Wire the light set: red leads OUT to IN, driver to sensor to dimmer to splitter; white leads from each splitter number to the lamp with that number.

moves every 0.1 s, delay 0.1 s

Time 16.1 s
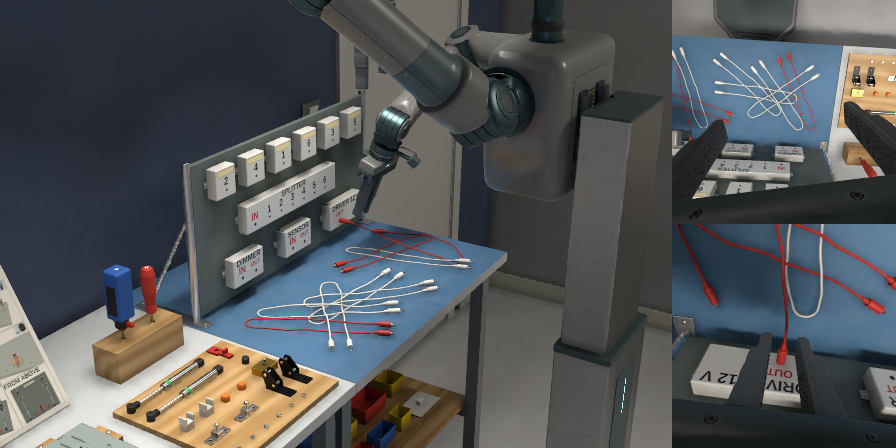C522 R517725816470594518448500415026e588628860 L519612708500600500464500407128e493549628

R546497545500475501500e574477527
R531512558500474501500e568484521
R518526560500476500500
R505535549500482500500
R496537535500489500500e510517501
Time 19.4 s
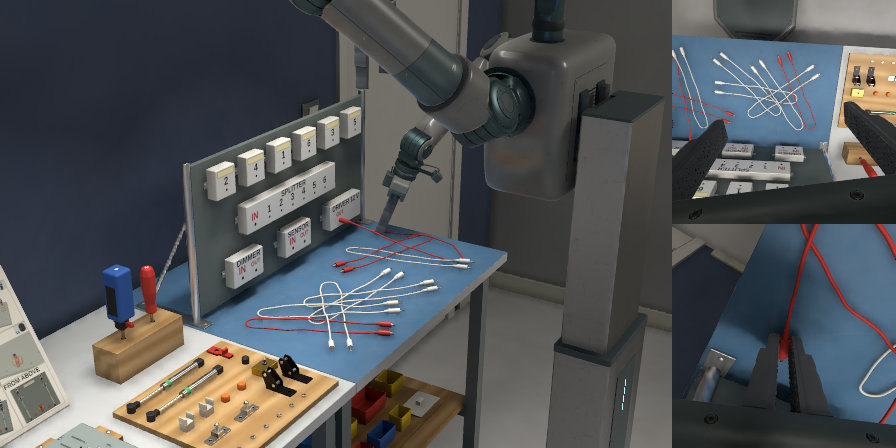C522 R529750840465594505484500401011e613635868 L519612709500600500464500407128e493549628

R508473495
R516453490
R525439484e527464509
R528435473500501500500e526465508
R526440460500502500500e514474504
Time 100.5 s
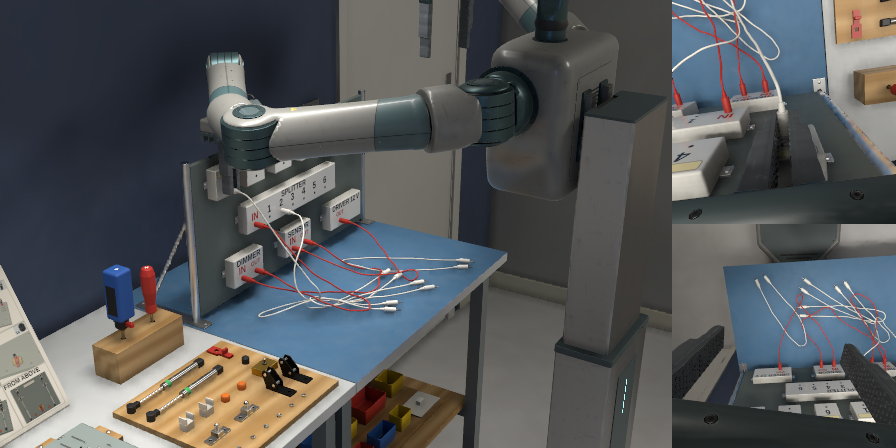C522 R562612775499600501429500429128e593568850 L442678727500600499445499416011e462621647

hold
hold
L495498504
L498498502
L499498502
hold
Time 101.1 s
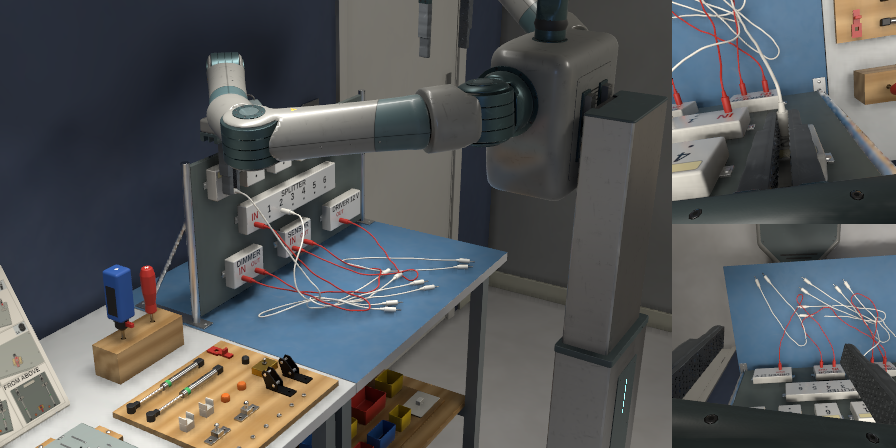C522 R561612776499600501429500429128e593568850 L442678727500600500445499416011e462621646

hold
hold
L502499500500500500500
hold
hold
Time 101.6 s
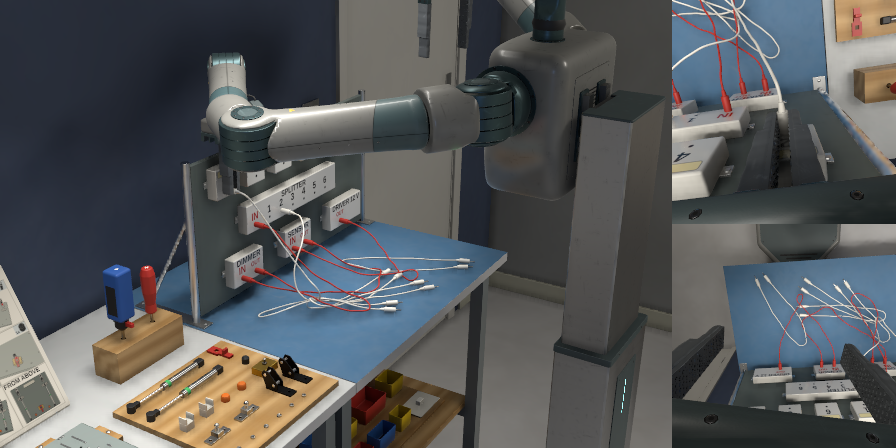C522 R561612776499600501429500429128e593568850 L442678727499600500445499416011e462621645

hold
hold
hold
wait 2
L502498500500500500515
hold
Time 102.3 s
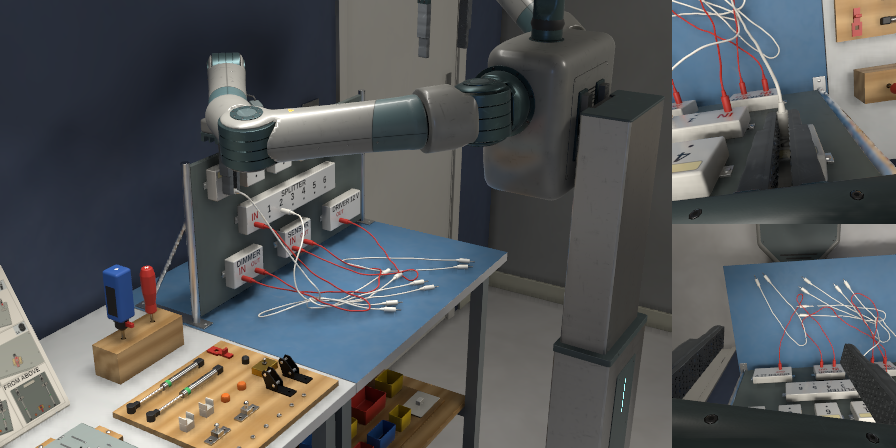C522 R561612776499600501429500429128e593567850 L442678727499600500445499416011e462621645

hold
hold
hold
L503493499501500501500
L505483497
L517474491501501501500
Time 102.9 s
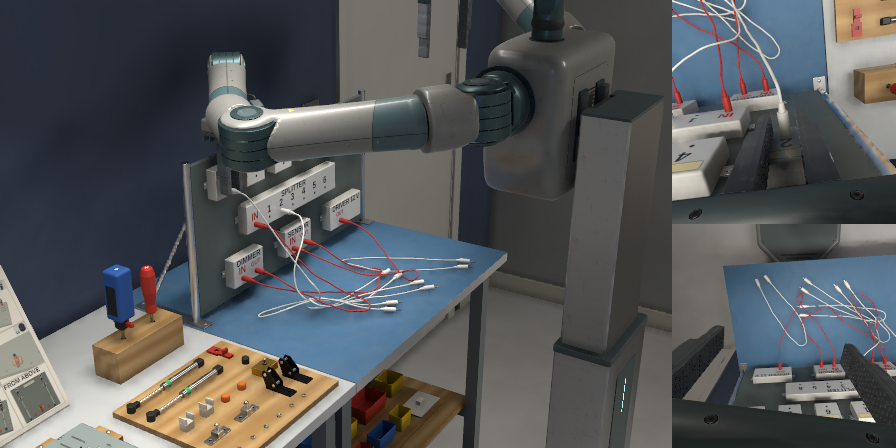C522 R561612776499600501429500429128e593567850 L443677727499600500445500416026e462621645

L534469482501502501500
L552479482501509502500
L565496490502520503500
L571514502502530503500
L571526513503536503500e499513504
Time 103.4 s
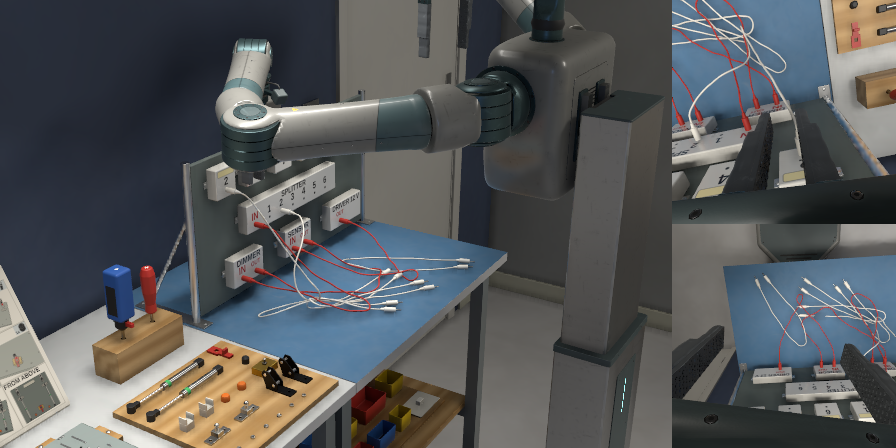C522 R561612775499600501429500429128e593567850 L458670722496600503436499423026e464618638

L569532520504539502500
L567534523504541502500
L566534524505541501500
L564535525506541501500
L563535525506541500500
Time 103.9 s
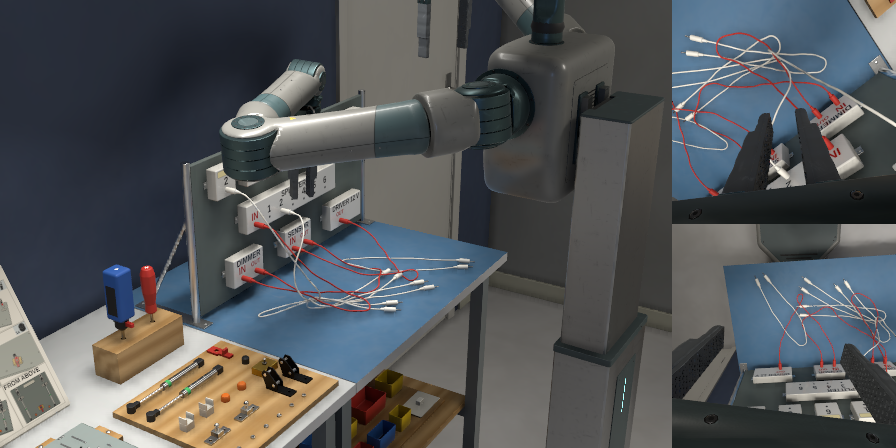C522 R561612776499600501429500429128e594568850 L483682730495599510406499465026e463625641

L562535526506541500500
L561536527506541500500
L560536527506541499500
L560537527506541498500
L559537527506541498500e505531536
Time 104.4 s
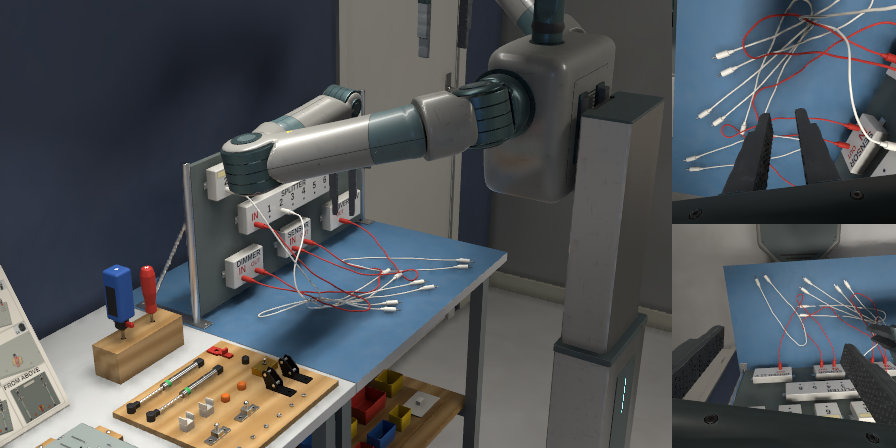C522 R561612776499600501429500429128e593568850 L506696740503598518402500519026e462636653

L559539527506541497500e507531538
L559540527506540497500
L560544526505540496500
L559546527505540496500
L558549526505540495500
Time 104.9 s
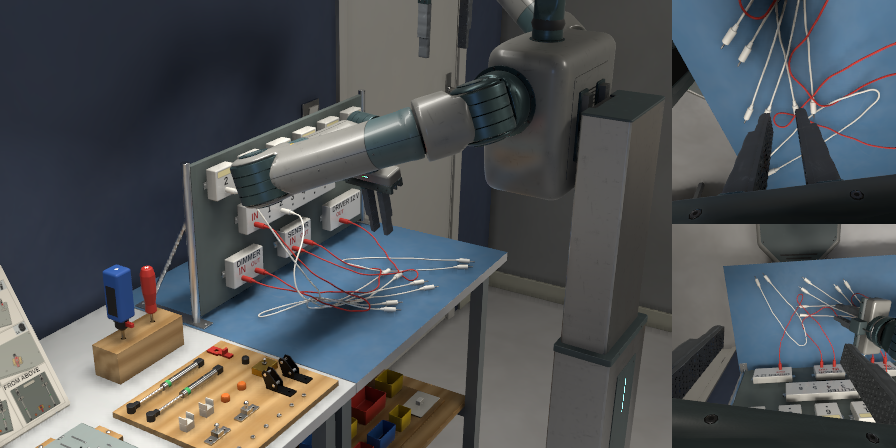C522 R561612776499600501429500429128e593567850 L528712751518596519426500567026e465648668

L556553525504538495500
L548554521503533496500
L536552516502525497500
L523540509502515498500
L512524504
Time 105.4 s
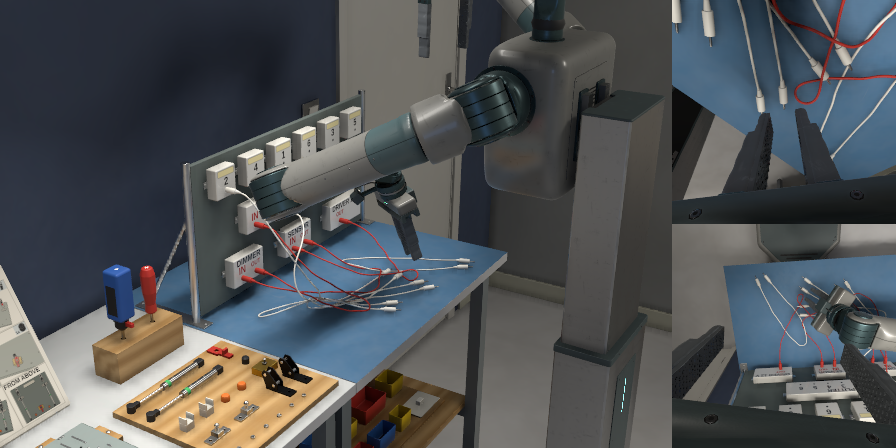C522 R561612776499600501429500429128e593567850 L547733760531594512463501593026e472662685

L505510501501503500500
hold
L501501499
hold
L501500499500500500491
